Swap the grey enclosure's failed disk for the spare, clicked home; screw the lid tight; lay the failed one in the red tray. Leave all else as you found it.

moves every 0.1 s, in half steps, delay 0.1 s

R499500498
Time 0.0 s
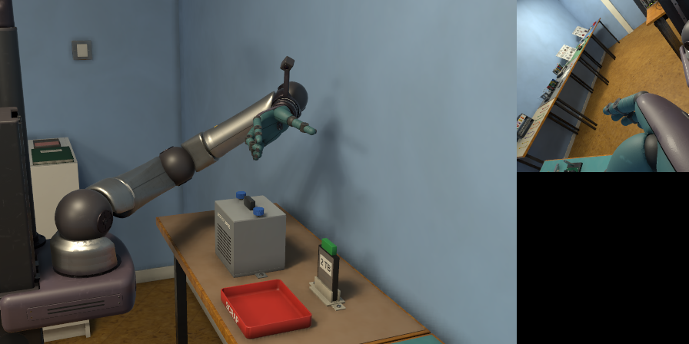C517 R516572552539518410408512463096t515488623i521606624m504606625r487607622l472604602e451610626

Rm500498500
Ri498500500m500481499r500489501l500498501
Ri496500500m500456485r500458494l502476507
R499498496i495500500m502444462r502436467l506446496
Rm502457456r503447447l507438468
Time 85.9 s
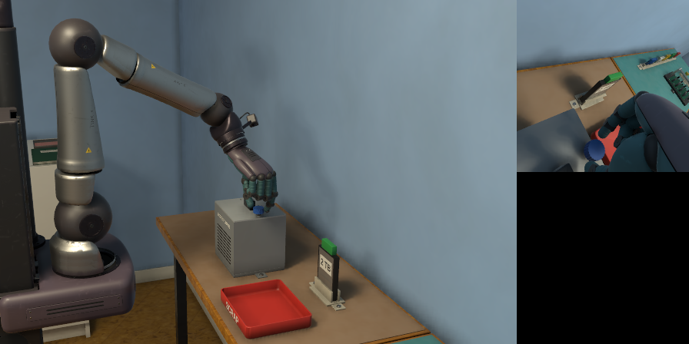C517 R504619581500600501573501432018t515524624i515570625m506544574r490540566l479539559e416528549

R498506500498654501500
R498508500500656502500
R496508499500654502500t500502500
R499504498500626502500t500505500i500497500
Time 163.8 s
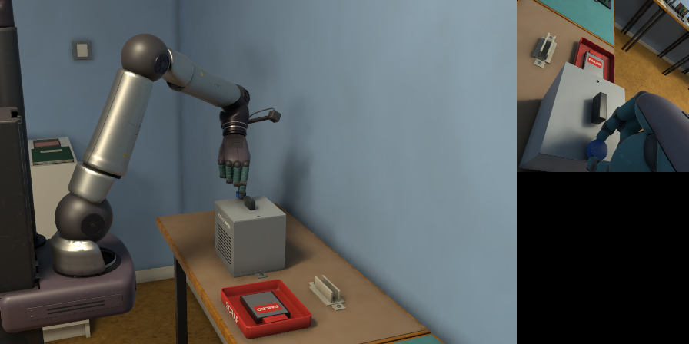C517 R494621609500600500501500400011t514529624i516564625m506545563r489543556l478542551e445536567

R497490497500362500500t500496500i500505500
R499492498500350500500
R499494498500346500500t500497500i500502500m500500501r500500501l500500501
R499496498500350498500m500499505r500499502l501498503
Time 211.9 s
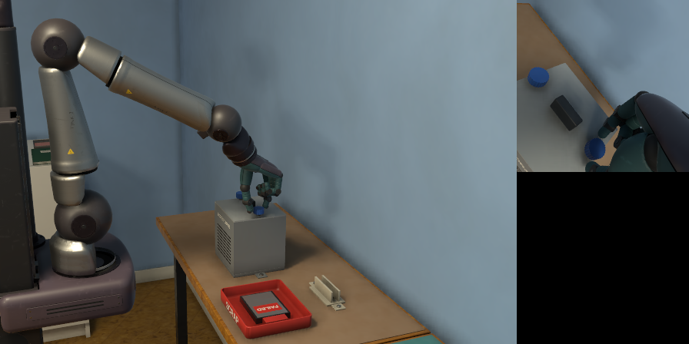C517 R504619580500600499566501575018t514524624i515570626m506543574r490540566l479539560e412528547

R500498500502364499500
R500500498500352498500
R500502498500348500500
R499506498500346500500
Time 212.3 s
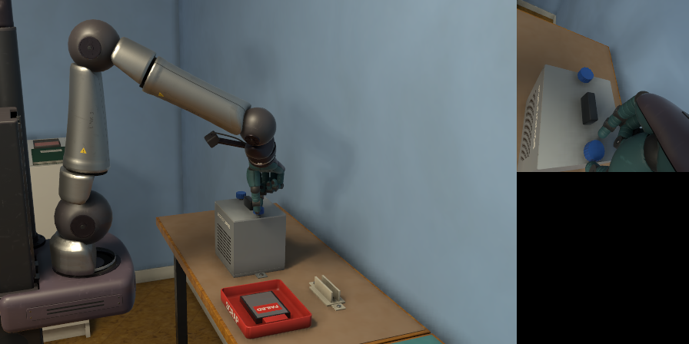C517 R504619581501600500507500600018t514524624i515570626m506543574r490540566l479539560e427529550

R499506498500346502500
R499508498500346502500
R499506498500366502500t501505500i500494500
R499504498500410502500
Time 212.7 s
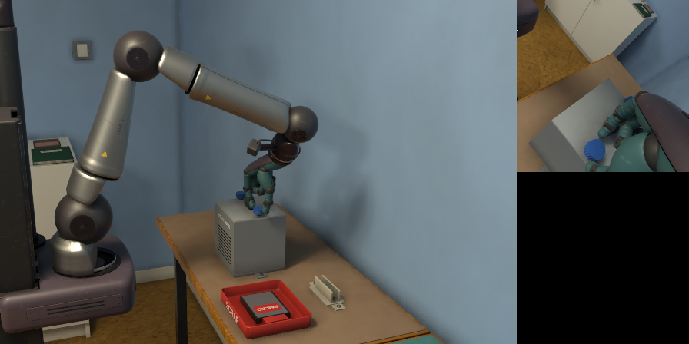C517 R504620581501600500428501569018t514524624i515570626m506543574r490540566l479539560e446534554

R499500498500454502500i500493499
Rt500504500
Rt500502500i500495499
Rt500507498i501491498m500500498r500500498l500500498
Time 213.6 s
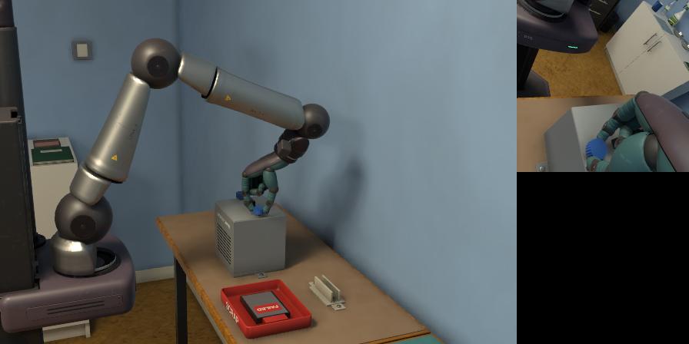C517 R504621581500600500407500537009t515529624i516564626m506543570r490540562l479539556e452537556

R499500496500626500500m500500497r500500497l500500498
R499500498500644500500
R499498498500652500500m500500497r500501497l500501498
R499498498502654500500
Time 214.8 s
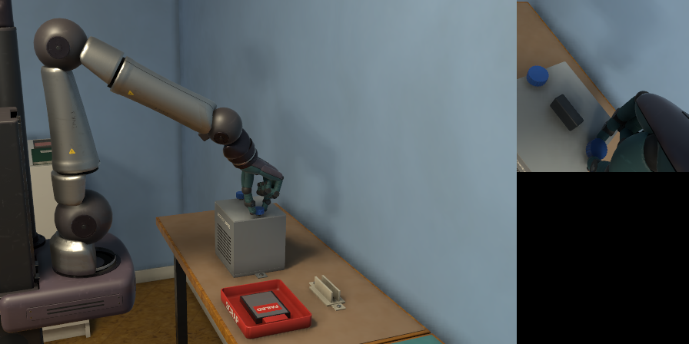C517 R504621581499600500579501561010t515529624i515564626m507544563r490542556l478542551e409528546

R498500500500568498500
R498500500500568500500
R498500500500568500500
R498500500500568500500
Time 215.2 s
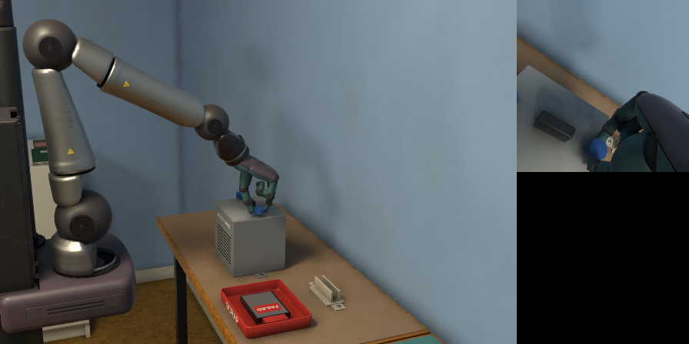C517 R504621581499600501597500526010t514529624i515564626m507545562r490543556l478542551e404528545

R498500500498570500500
R499500498498570500500
R499500498498580500500
R499500498498594500500
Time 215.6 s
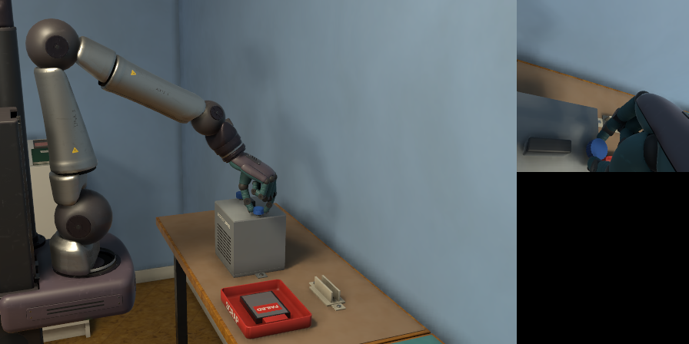C517 R504621581499600501599501487010t514530624i515564626m507545562r490543556l478542551e405528547

R499500498498608500500
R500498500498624500500
R500498500498638500500
R500498500498648500500e652526528
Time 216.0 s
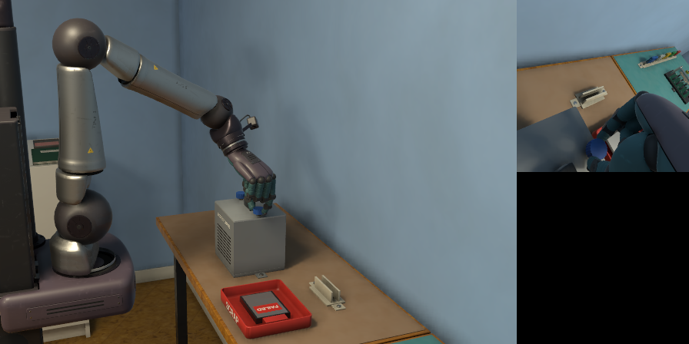C517 R504621581500600501566501425010t514529624i515564626m507545562r490543556l478542551e423528549

R498500500498652501500
R498500500498652501500
R498498500498642501500t503510497i502489497
R498496500498566501500t501504499i501496499
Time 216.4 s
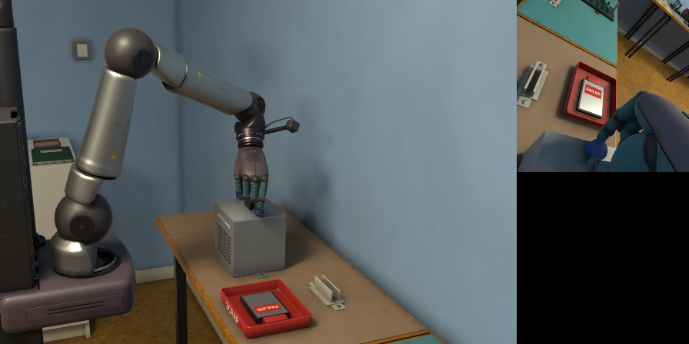C517 R504621581501600501497501400010t514529624i515564626m507545562r490543556l478542551e440532553

R498494500500472502500t500499500i500501500e487494493
R499492498500396500500t500497500i499503500
R499492498500362500500t500495500i500504500
R498492500500350500500t500495500i500505500m500500502r500499502l500500502
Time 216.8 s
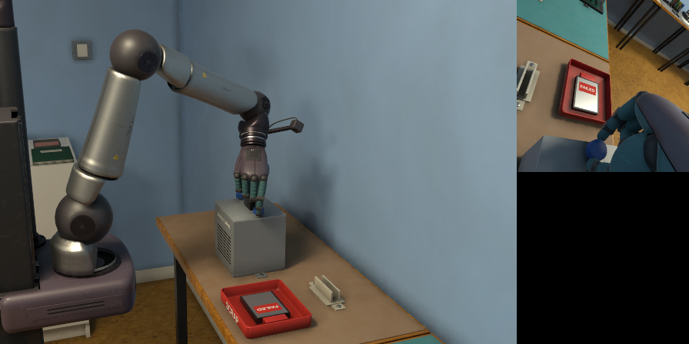C517 R504620581500600501518501402015t514526624i515567626m507545562r490543556l478542551e438531552

R498494500498348500500t501497500i500503500m500499507r500498506l500499504
R498496500498356500500t501499500m500499508r500498504l501497505
R497498497499364498500m500498508r500498506l501498505
R497498497500380498500m500500505r500499505l500500503
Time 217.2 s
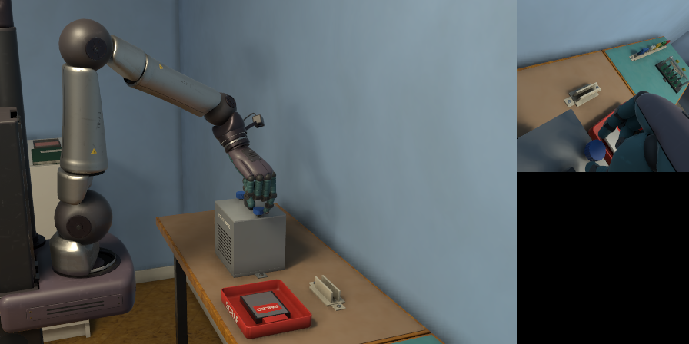C517 R504620581499600500585501447018t515523624i515570626m507544570r490541561l479539556e415528547

R499496498500398498500m500499503r500499505l500500503
R500496498501412496500m500500502r500500502
R502496499501420496500r500500501
R500498498500424498500l501500501
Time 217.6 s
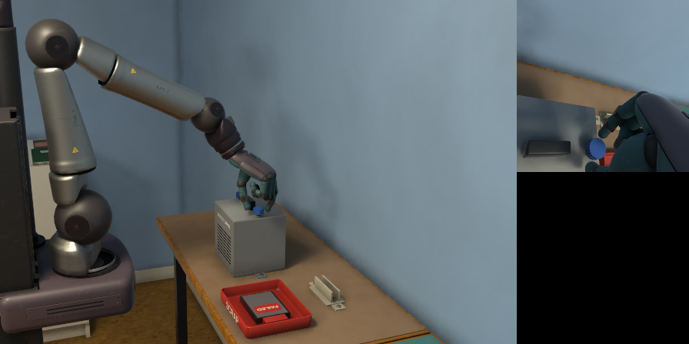C517 R504620581499600500600501499018t515523624i515570626m507543573r490540565l478539559e404528547

R501498496500428498500
R501498496500430498500
R503498497500430498500
R502498499500430498500
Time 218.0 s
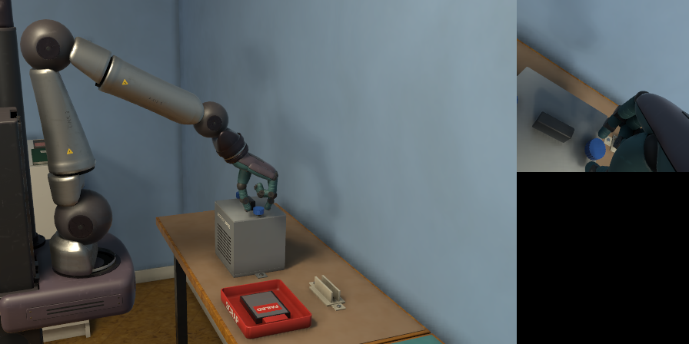C517 R504620581499600500594501533018t515523624i515570626m507543574r490540566l479539559e403528546

R500498500500424498500
R500498500500416498500
R500496500502410499500
R502498500502396499500
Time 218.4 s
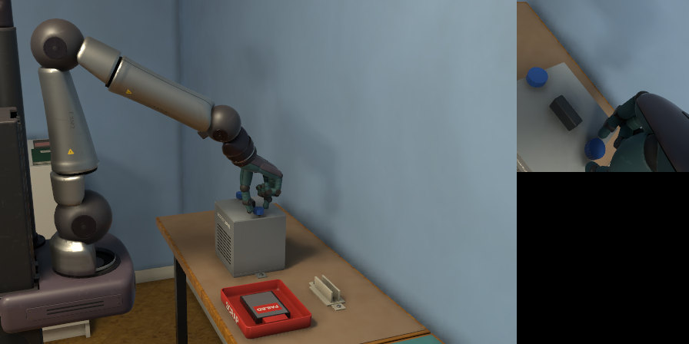C517 R504620580500600499567501574018t515523624i515570626m507543574r490540566l479539559e410528546

R502498500502376499500
R500500500500360498500
R500502498500350500500
R499504498500348500500
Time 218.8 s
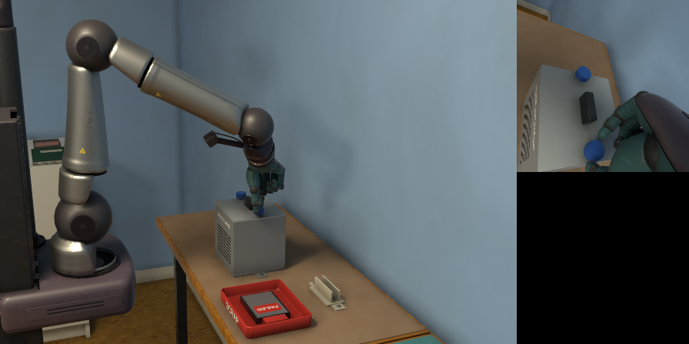C517 R504619581501600499511500599018t515523624i515570626m507543574r490540566l479539559e423528550

R499506496500346502500
R499506496500346502500
R499506498500348502500t500501500i500497499
R499504498500378502500t500505500i500493500
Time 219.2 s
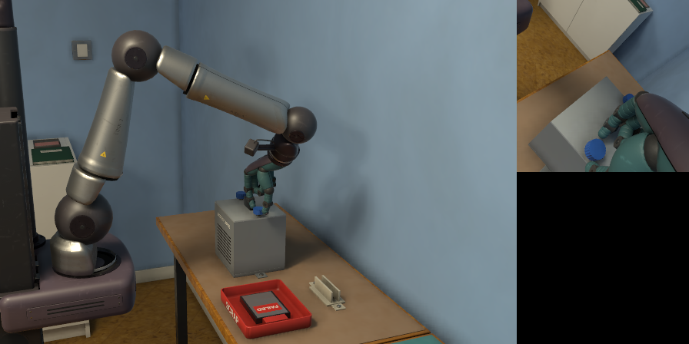C517 R504620581501600500431501573018t515523624i515570626m507543574r490540566l479539559e443533553

R499502498500422502500i500494500
R499500498t500504500i500495500
Rt500504500i500499499
Rt501502500i501495499
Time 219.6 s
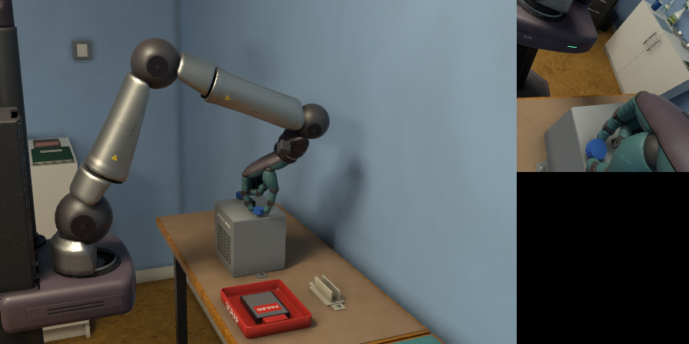C517 R504621581500600500407500536012t515528624i515565626m507543574r490540566l479539559e452537556

Rt501506498i502490497m500501499r500500499l500500499
Rt501510497i502485496m500500497r500500497l500500497
Rt501512497i502485496
R499498498500512500500t501511497m500500497r500500497
R499500498500552498500m500500497r500500497l501501498
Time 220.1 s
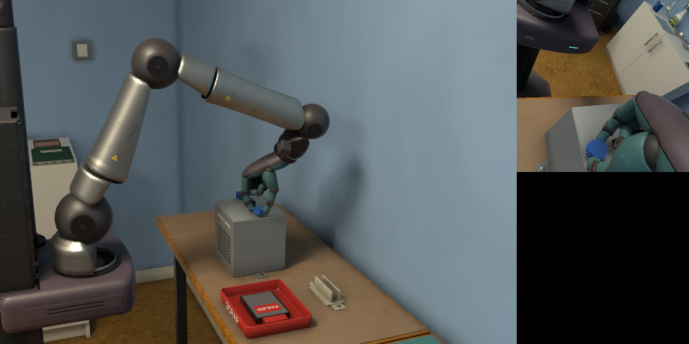C517 R504621581500600500407500536010t515529624i515564625m507543571r490540563l479540557e452537556

R499500498500598498500m500500497l501501498
R499500496500632500500i502487496m500500497r500500497l500501498
R500500498502648500500
R500500498502652500500t502512497m500500497r500501497l500500498
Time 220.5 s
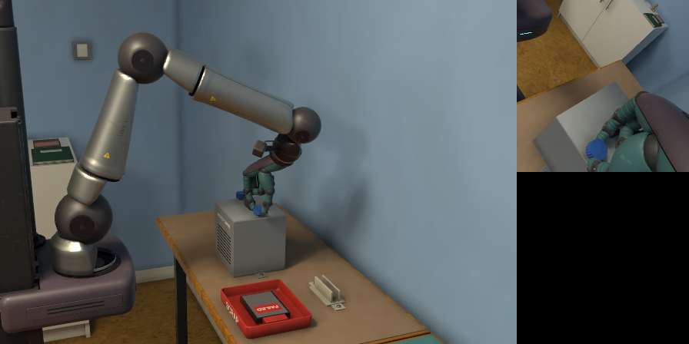C517 R504621581500600499437501578010t514529624i515563625m507544568r490540560l479541554e446534553

R500500498502654500500
R499500496500654500500m500500497r500501498l500501498
R499500496500650500500
R499498496500632498500t503512497m500501498r499501498l500501498
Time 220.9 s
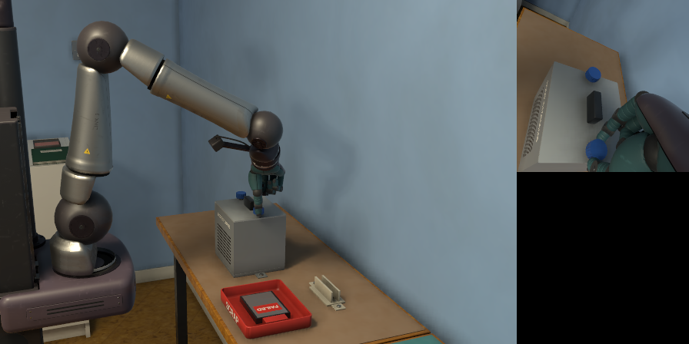C517 R504621581499600499519501598010t514529624i515563625m507544565r490541558l479541552e428529550

R499498498500614498500
R497500497500600498500
R497500497500588498500
R499500498500578498500
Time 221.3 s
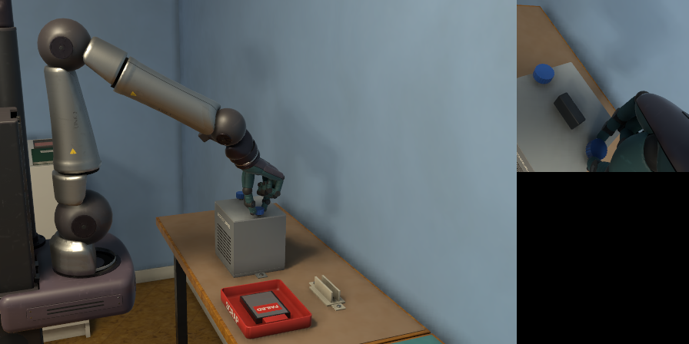C517 R504621581499600500575501566010t515529624i515564625m507545563r490542556l478542551e411528547

R498500500500570498500
R498500500500566500500
R498500500498566500500
R498500500498566500500
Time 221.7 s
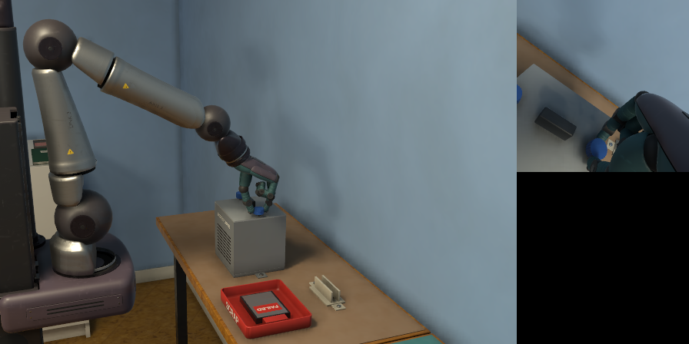C517 R504621581500600501595500531010t515529624i515564625m507545563r490542556l478542551e405528545

R498500500498568500500
R499500498500570500500
R499500498500574500500
R499500498498586500500
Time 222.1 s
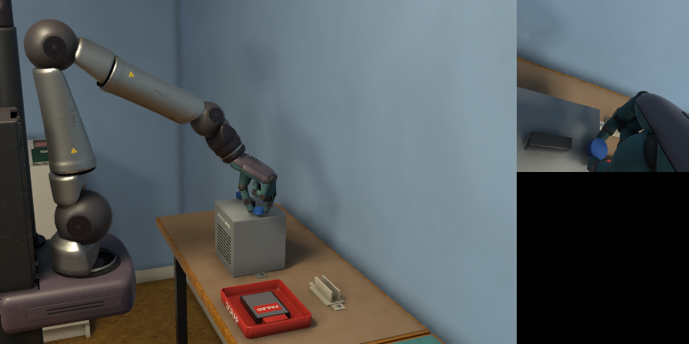C517 R504621581500600501600500493010t514529624i515564625m507545563r490542556l478542551e404528546

R500500498498600500500
R500500498498614501500
R500498498498630501500
R500498498498642501500
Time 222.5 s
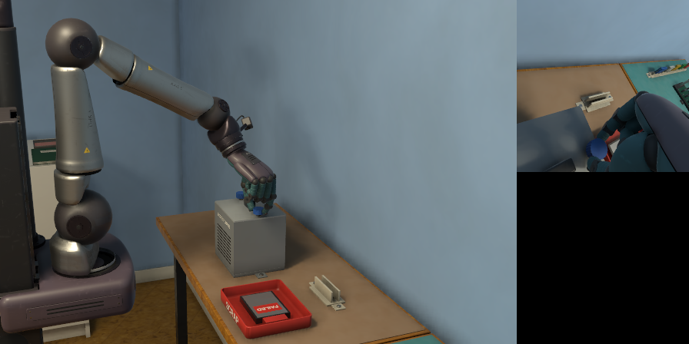C517 R504621581500600501581501441010t515529624i515564625m507545563r490542556l478542551e414528547

R500500500498650501500
R498500500498654501500
R498500500498654501500e627542536
R498498500497618503500t502507498i501492498r500501500
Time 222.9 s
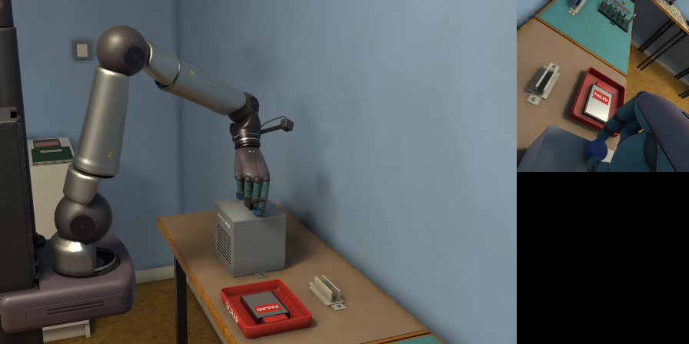C517 R504621581501600502510501400010t514529624i515564625m507544563r490542556l478542551e437531552

R498496500497528503500t500501500i500499500r500501500
R498494500500440502500t500498500i500502500r500499500
R498492500500380500500t501496500i500504500r500499500
R499492498500356500500t500496500i500503500
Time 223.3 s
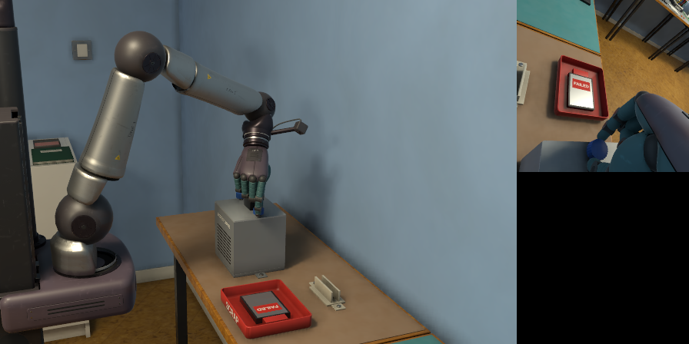C517 R504621581501600501496501400013t514528624i515566626m507544563r490542556l478542551e444534554

R499492498498350500500
R497494497498350500500t500499500i500502500m500499503r500499502l500499502
R497496497498360500500t501499500m500500506r500499506l500499503
R497496497499370498500m499500506r500499505l501497504
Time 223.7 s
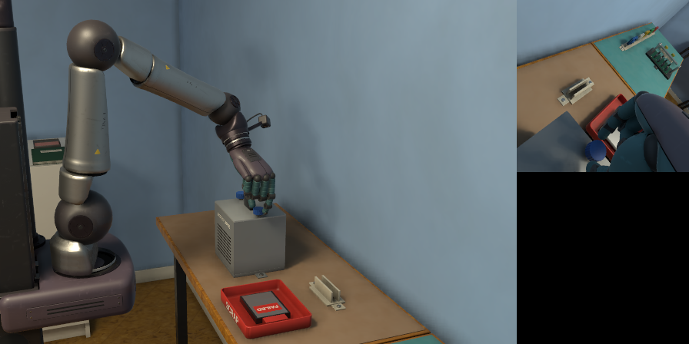C517 R504620581499600501572501430017t514524624i515569626m507544565r490541557l478541552e424528549

R499496498499388498500m499500506l501499505
R499496498500404498500m499500505r500501504
R500498498500418498500m500499504l500500503
R501498496500426498500m500500502r500501503
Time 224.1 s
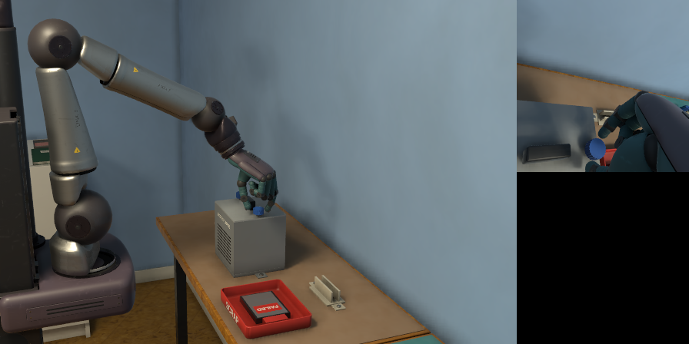C517 R504620581499600500600501492018t515524624i515570626m506543572r490541564l479540557e405528547

R503498497500428498500m500500502r500500502l500500502
R500498498500430498500
R502498499500430498500l500500501
R500498498500430498500
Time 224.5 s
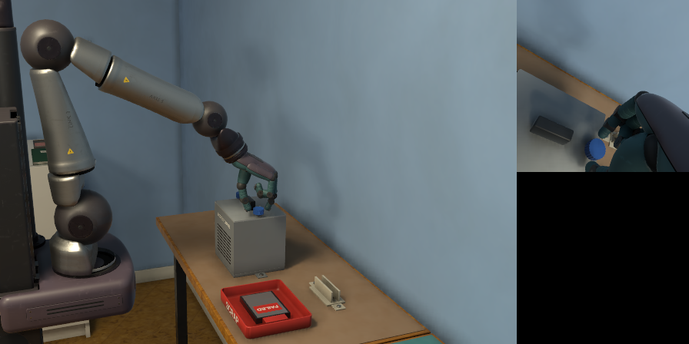C517 R504620581499600500596501526018t515524624i515570626m506543574r490541565l478540559e403528546

R500498498500428498500
R500498498500420498500
R500498500502414499500
R502498500502406499500
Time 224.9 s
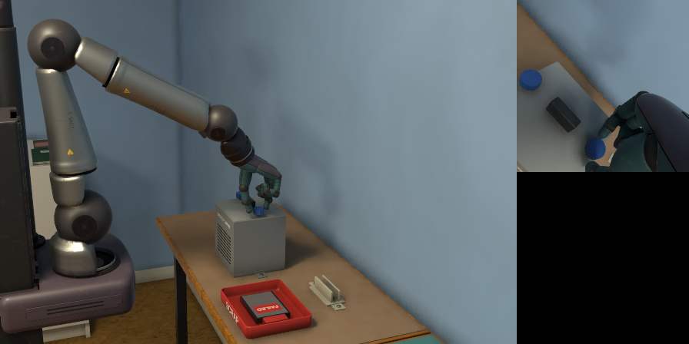C517 R504620580499600499574501568018t515524624i515570626m506543574r490541565l478539559e409528546

R502498500502390499500
R502498500500372498500
R500500498500356498500
R500502498502350500500
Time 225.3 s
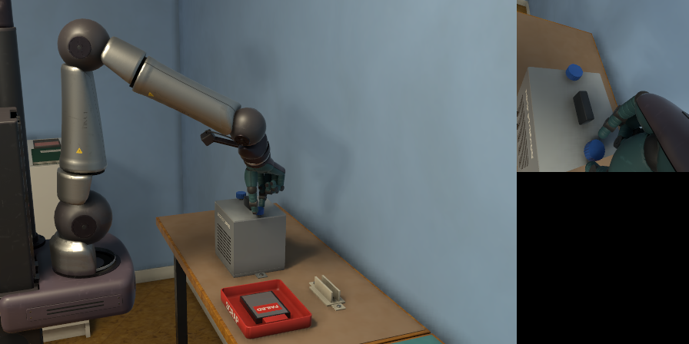C517 R504619581500600499525501597018t515524624i515570626m506543574r490541565l478539559e419528549

R499504498502348500500
R499506498500346502500
R497506497500346502500
R499506498500352502500t500504501i500494500
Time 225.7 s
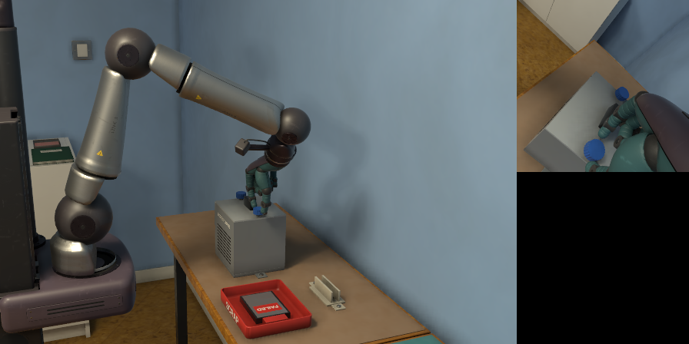C517 R504620581501600500435500576018t515524624i515570626m506543574r490541565l478539559e445534554

R499504498500390502500
R499502498500436500500t500504500i500494500
R499500498i500498499
Rt501505498i501494498m500500499
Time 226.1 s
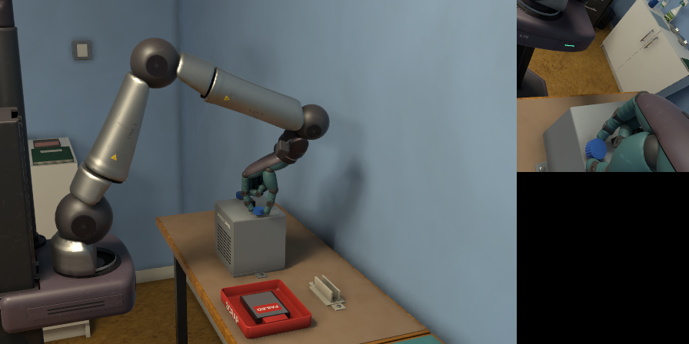C517 R504621581500600501407500537012t515527625i515565626m506543574r490541565l478539559e452537557

Rt501510498i502489497m500500497r500500497l501500498
Rt501512497i502487496
Rm500500497l501501497
Rt501512497i502487496m500500497r500500497
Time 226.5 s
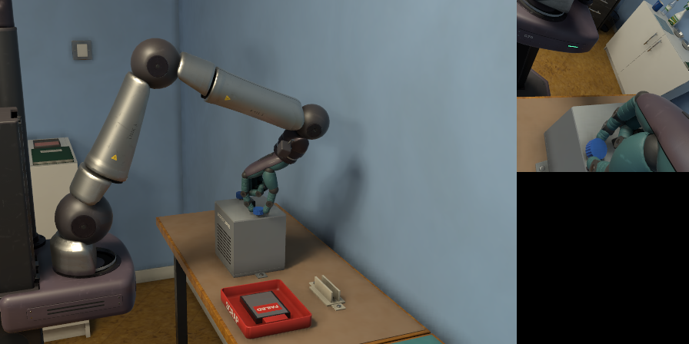C517 R504621581500600501407500536010t515529624i516564625m506544571r490541563l479540557e452537557

R499498498500522500500t502518495i503481494m500500497l500500498
R499498498500566500500t502526490i504474489m500500497r500500497l500500498
R499500496500610500500t503526490i504473489m500500497r500500497l500500498
R499500496500638500500t504527489i502473488m500500497l500501498
R497498495500650500500t508526490i498473488m500500497r500501497l500501498
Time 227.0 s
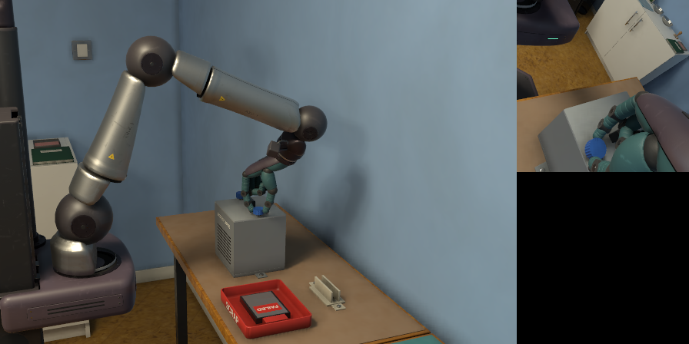C517 R504621581501600500420500560007t512531624i522562625m506544568r490541560l479540554e448535555

R500498498502654500500t509526490m500500497l500501498
R500498498502654500500
R499498498502654500500i503474489m500501498r499501499l500501498
R499498498502644500500
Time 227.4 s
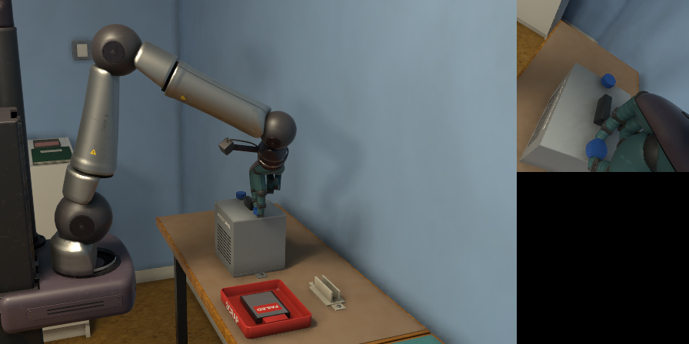C517 R504621581500600499493501600009t514530624i517563625m506544564r490541557l478541552e432530551

R497498497500626498500t506526491i503475490
R499498498500610498500t505525491i504476491r500501499
R497500497500596498500t504523491i504477491
R498500500500584498500t503521493i504478492
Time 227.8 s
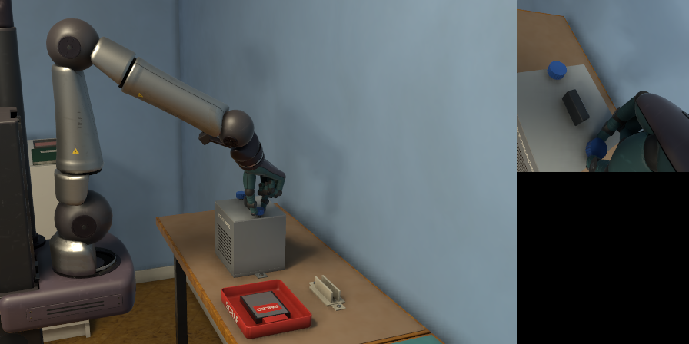C517 R504621580499600500563501577009t516530624i515564625m506545563r490542556l478542551e413528547

R498498500500574498500t502519494i503479493
R498498500500568498500
R498500500500566500500i504479492
R498500501498566500500t502518494i504480493
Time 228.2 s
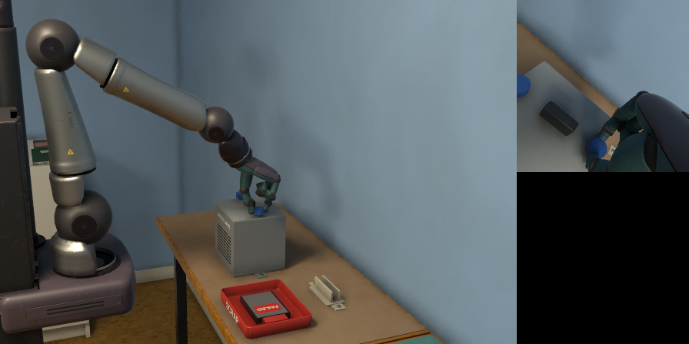C517 R504621580500600501593500537009t517531624i515564626m506545563r490543556l478542551e404528545

R500500500498568500500i503480493
R500500500498570500500i503479493
R500500500498572500500t503520493i503477491
R500498500498576500500t502521492
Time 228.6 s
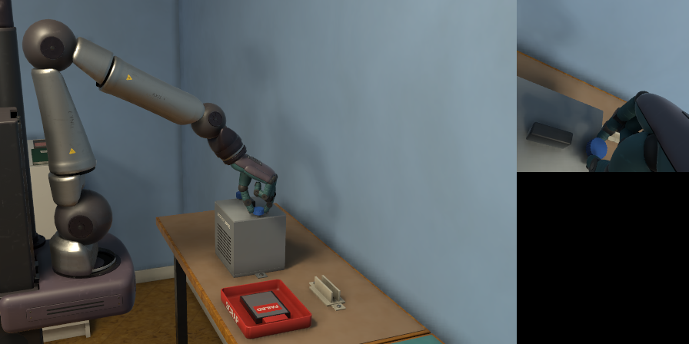C517 R504621580499600501600501505009t516530624i515564625m506545563r490543556l478542551e404528546

R500498500498590500500
R500498498498606500500t502522492i504476491
R500498498498624500500t503523492i505474490
R500498500498638500500t503525491i505474489
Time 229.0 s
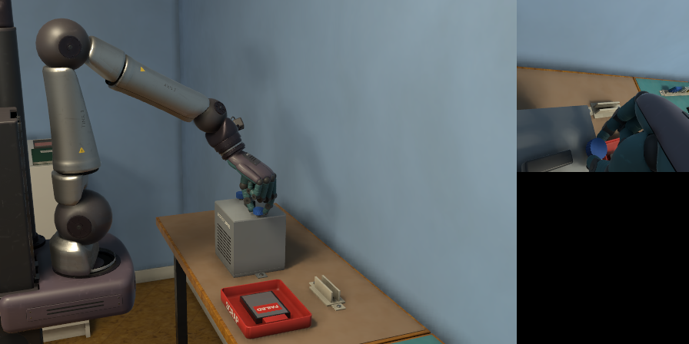C517 R504621581499600501591501458009t516530624i515564625m506545563r490543556l478542551e412528547

R500498500498648500500t503524491i504475490
R502500500498652500500t505523492i500477490
R500498500498652501500t506521493i501479492
R502498500500650502500t508522493i497476490e615540533
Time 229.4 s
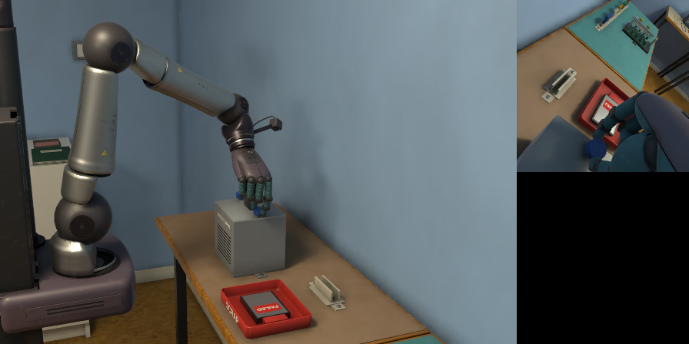C517 R504621581501600501522501403008t511530624i523562625m506545563r490543556l478542551e438532554

R500496498500584502500t505510498i499490497
R500494498500492502500t500499500i501500500
R502492499500408500500t501497500i499503500
R500492498500366500500t502496500i501505500
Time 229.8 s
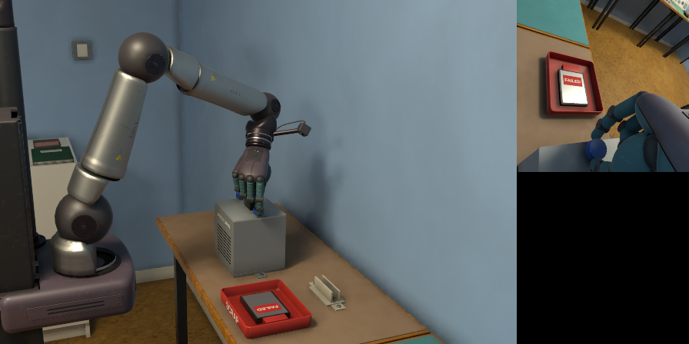C517 R504621581500600500479500402009t510530624i523562626m506545563r490543556l478542551e445534555

R499492498500352500500
R497492497498348500500t501496500i499502500m500500502r500499501l500499501
R496494499498352500500t502497500i496502500m500499505r500499502
R496496499499360498500i494502500m500500506r500498506l501498505
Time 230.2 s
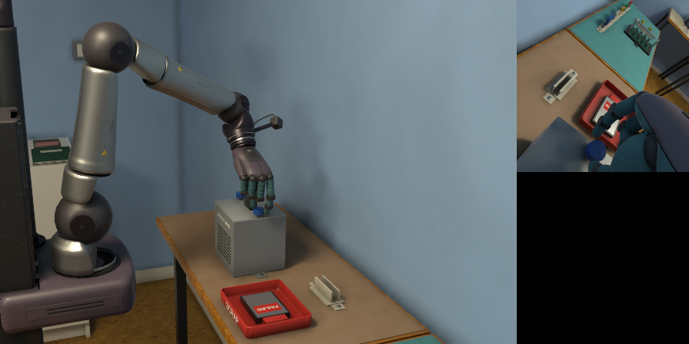C517 R504620581500600501553501415015t512526624i523567626m506545563r490543556l478542551e427529550

R499498498499372498500t502499500m500500506l501499504
R499498498500392498500i497502500m500500506r500499503l501499506
R500498498500410498500t501500501i497501500m500499505r500498503
R500496498500422498500r500499503l500499504
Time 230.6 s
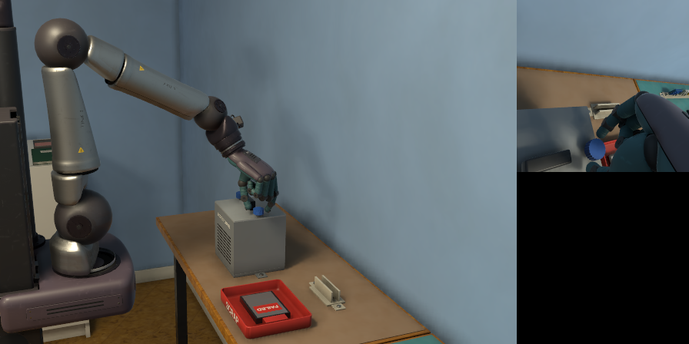C517 R504620581499600500597501474018t514524624i517569626m506544571r490541561l479540556e408528547

R500498498501426496500r500500502l500500502
R501496496500428498500m500500501r500500502l500500501
R501498496500430498500t501500500r500500502
R503498497500430498500r500500502
